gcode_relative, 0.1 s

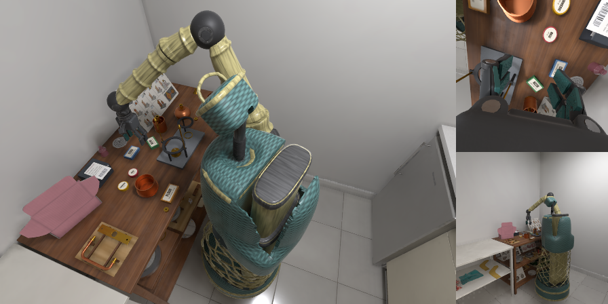R 597 109 224, 0 -1 -100, 95 31 -1, 78. Base. Camera -254 440 1091, 39 -49 -78, -79 -62 -1

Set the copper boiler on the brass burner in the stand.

G91 G1 X-10.0 Y7.6 Z-9.0 A-0.1 B-0.1 C4.2 S112.0
